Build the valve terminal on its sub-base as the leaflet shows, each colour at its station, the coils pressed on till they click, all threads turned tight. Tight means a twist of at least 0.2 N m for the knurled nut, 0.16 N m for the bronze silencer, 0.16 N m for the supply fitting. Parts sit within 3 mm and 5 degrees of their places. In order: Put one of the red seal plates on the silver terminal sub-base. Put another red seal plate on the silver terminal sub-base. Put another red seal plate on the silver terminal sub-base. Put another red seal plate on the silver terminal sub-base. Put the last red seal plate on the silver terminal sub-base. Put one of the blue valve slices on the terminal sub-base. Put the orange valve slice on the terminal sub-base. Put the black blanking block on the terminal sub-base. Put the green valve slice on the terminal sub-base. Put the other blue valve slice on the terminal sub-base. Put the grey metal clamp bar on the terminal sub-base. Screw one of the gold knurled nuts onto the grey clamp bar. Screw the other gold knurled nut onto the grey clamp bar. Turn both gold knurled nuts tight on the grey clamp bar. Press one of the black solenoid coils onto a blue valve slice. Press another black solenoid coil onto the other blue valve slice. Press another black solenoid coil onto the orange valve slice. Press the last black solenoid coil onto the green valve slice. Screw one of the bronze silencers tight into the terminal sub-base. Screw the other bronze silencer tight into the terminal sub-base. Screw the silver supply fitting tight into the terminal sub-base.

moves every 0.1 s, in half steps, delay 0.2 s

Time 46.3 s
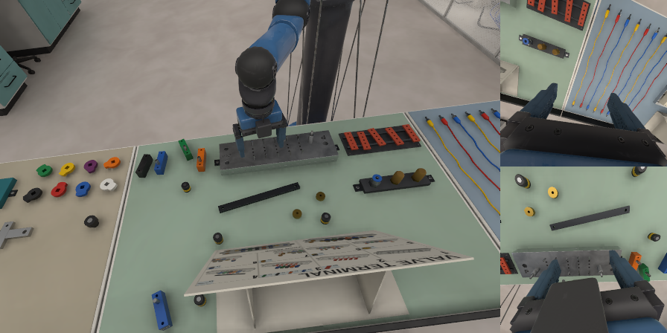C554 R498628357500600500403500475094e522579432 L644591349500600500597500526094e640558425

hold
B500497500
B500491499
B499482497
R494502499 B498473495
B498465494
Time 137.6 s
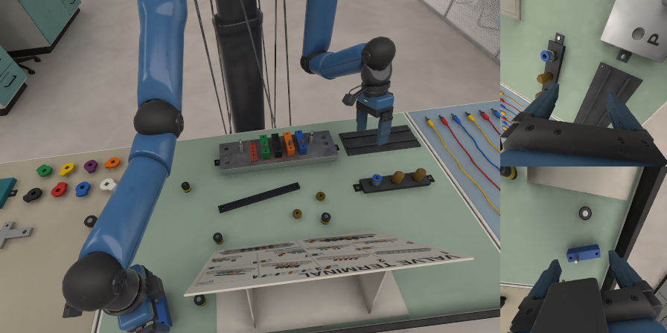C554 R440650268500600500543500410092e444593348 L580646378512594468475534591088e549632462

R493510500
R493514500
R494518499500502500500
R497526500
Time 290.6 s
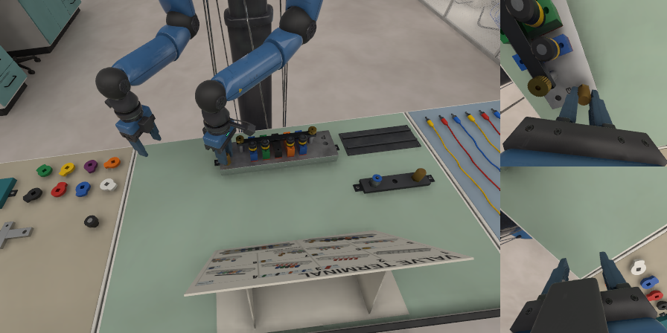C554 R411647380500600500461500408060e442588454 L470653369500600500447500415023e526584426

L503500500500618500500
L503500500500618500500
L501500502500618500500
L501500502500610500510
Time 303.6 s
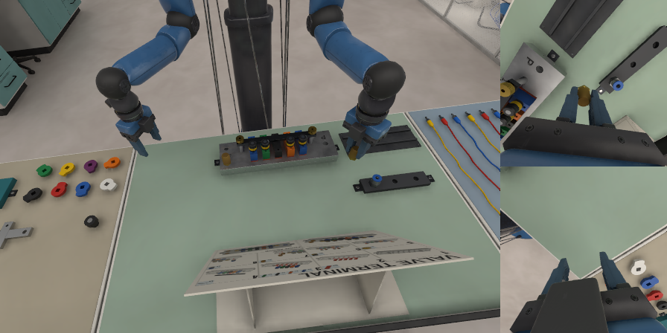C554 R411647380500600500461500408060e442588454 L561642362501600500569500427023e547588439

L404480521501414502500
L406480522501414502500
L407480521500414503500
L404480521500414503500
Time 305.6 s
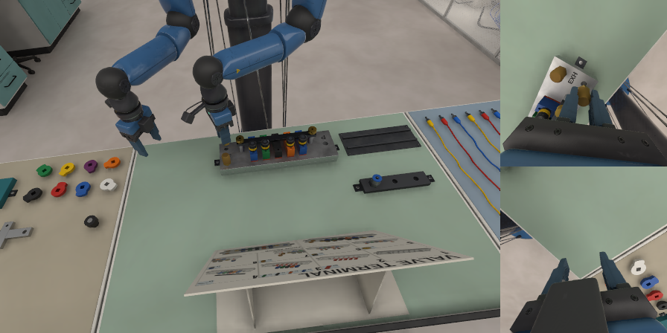C554 R411647380500600500461500408060e442588454 L469647384501600500455500589023e531586434

hold
hold
L500500500
L499504498
L496506498
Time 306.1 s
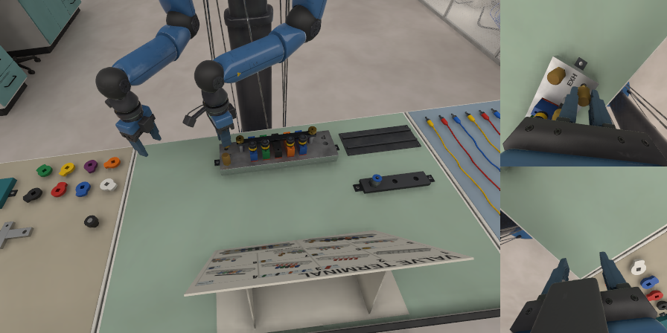C554 R411647380500600500461500408060e442588454 L469649384500600500455500589023e531586434

L496508498
L497510500
L500510500
L501508502
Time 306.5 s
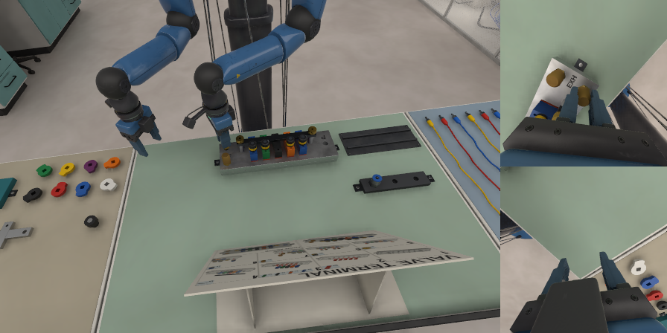C554 R411647380500600500461500408060e442588454 L469651383500600500455500589023e531586433

hold
hold
L500502500500546500500
L498500501500592500500
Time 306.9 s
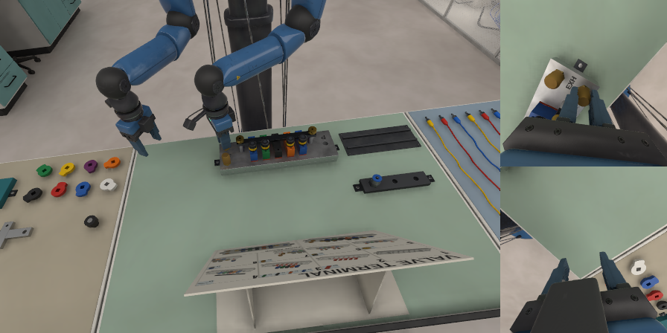C554 R411647380500600500461500408060e442588454 L469652383500600500455500589023e531586433

L500500503500610500500
L501500502501612502500
L501500502501610502500
L501500502500610500500
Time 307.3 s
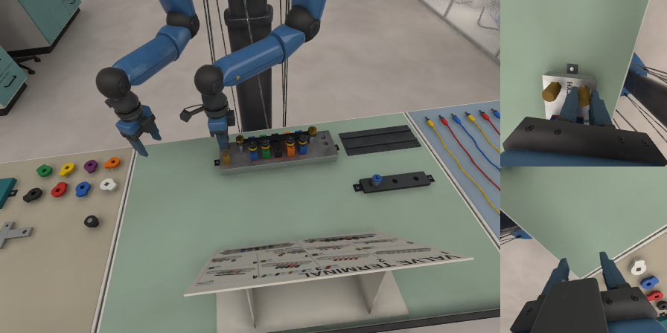C554 R411647380500600500461500408060e442588454 L469652384500600500509500600023e531586433

L501500502500610500500
L501500502500610500500
L500500500500610500500
L500500500500610500500
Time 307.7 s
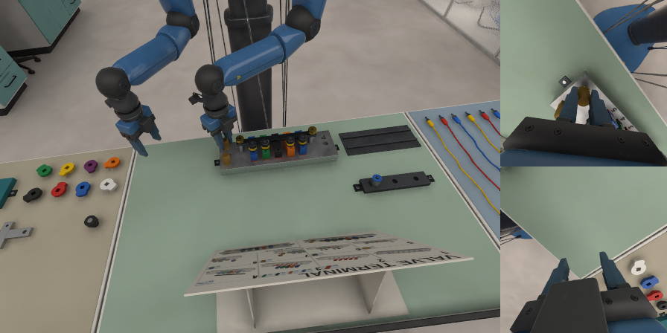C554 R411647380500600500461500408060e442588454 L469652384500600500580500560023e531586434

L500500500500610500500
L500500500500610500500
L502500499500610500500
L500500500500612500500
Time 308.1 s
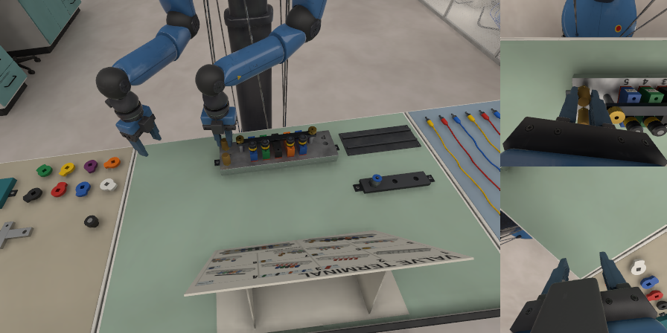C554 R411647380500600500461500408060e442588453 L469652384500600500598500481023e531586434

L500500500500612500500
L500500500500610500500
L499500498500610500500
L499500498500610500500
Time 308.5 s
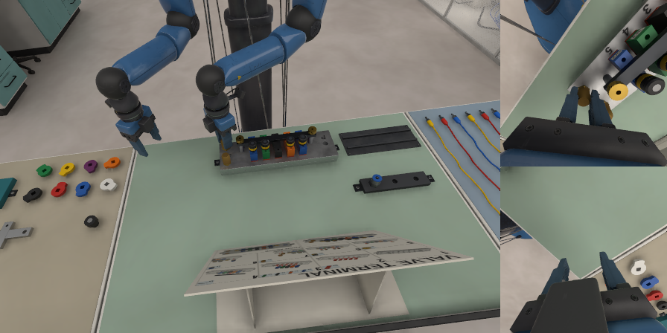C554 R411647380500600500461500408060e442588454 L470652384500600500551500414023e531586434

L499500498500610500500
L499500498500610500500
L499500498500610500500
L497500500500610500500
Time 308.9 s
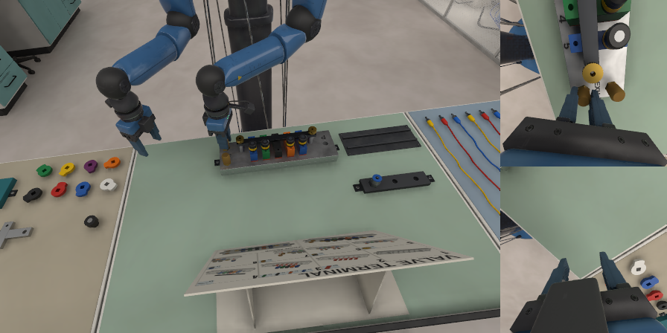C554 R411647380500600500461500408060e442588454 L470652383500600500470500405023e531586434

L497498500500610500500
L498496501500610500500
L498494501500610500500
L498494501500612500500
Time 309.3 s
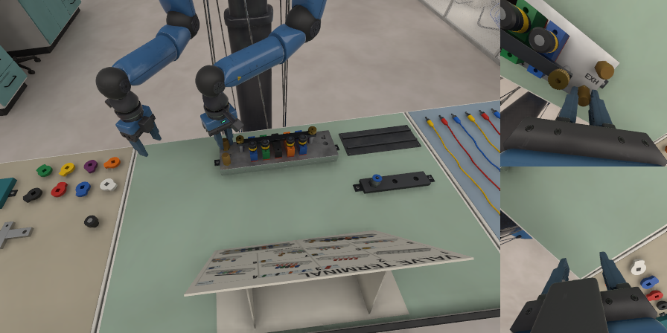C554 R411647380500600500461500408060e442588454 L469652383500600500409500458023e531586433

L498492501500612500500
L498492501500602500500
L498492501500562500500
L500492500500522500500
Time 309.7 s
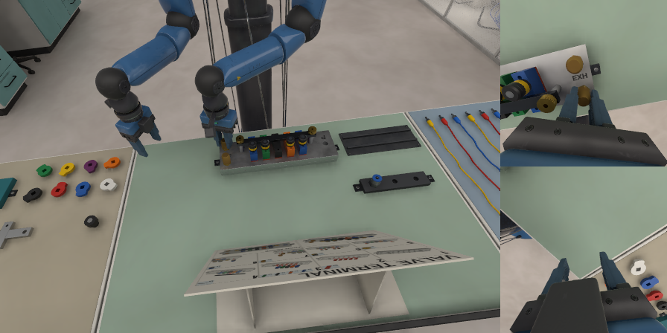C554 R411647380500600500461500408060e442588454 L469652383500600500409500541023e531586433

hold
hold
L500496500500500500500
L500498500500500500510
L500500500500500500507
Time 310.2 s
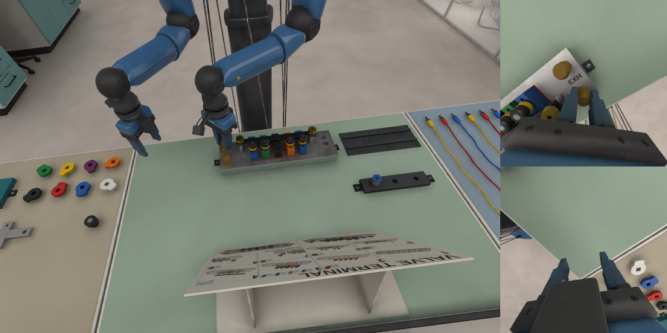C554 R411647380500600500461500408060e442588454 L469652383500600500423500564023e531586433

hold
hold
hold
L501500502
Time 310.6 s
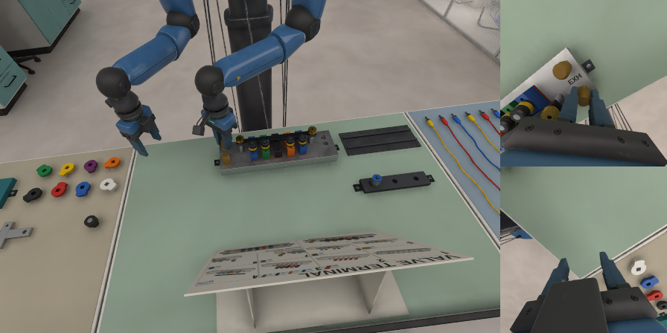C554 R411647380500600500461500408060e442588454 L469652383500600500423500564029e531586433

L501500502500492500500
L502500503500450500500
L502500503500406500500
L501500502500386500500
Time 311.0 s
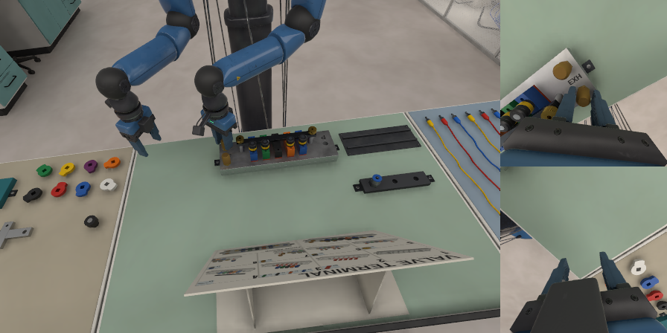C554 R411647380500600500461500408060e442588453 L469652383500600500422500563030e531586433

L500500500500382500500
L500500500500382500500
L500500500500382500500
L500498500500384500500
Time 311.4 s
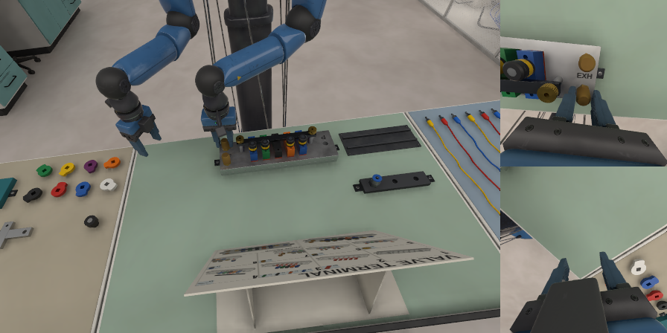C554 R411647380500600500461500408060e442588454 L469652383500600500401500488030e531586434

L501498502500384500500
L501500502500382500500
L500500500500382500500
L500500500502382499500
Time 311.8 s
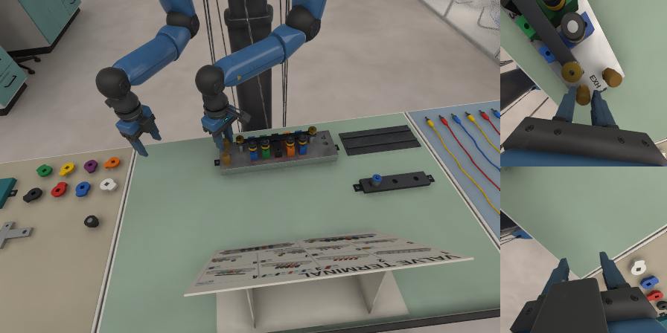C554 R411647380500600500461500408060e442588454 L469652383500600500447500415030e531586434

L500500500502382499500
L500498500500382500500
L500498500500382500500
L500500500500382500500
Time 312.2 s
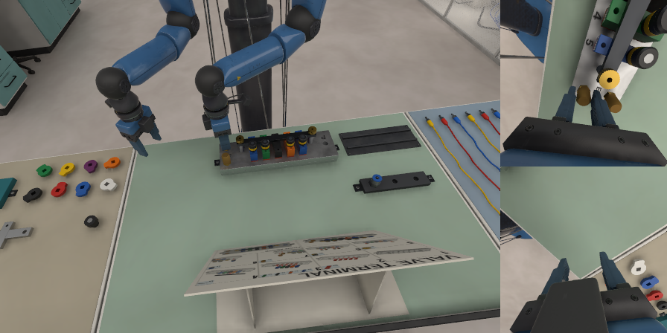C554 R411647380500600500461500408060e442588454 L469652384500600500533500406030e531586433

L500500500500382500500
L500500500500382500500
L500500500500384500500
L500500500500384500500
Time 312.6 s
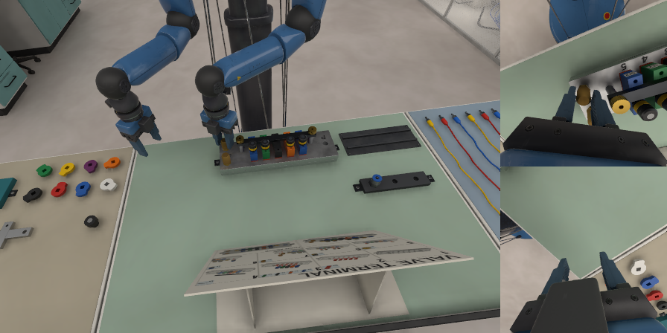C554 R411647380500600500461500408060e442588454 L469652383500600500595500468030e531586433

L500498500500382500500
L500498500500382500500
L500500500500382500500
L500500500500384500500
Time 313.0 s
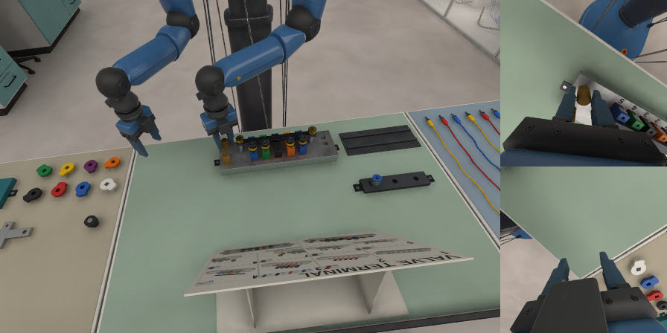C554 R411647380500600500461500408060e442588454 L469652383500600500584500553030e531586433

L500500500500382500500
L500500500500382500500
L501500502500390500482
L501498502500424500500
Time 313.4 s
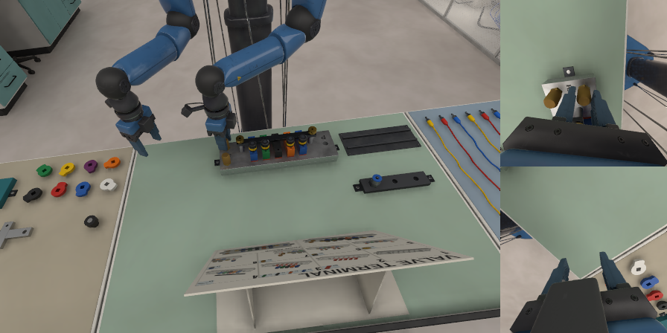C554 R411647380500600500461500408060e442588454 L469652383500600500511500599030e531586433

L500498500500462500500
hold
L500500500499498498500
hold
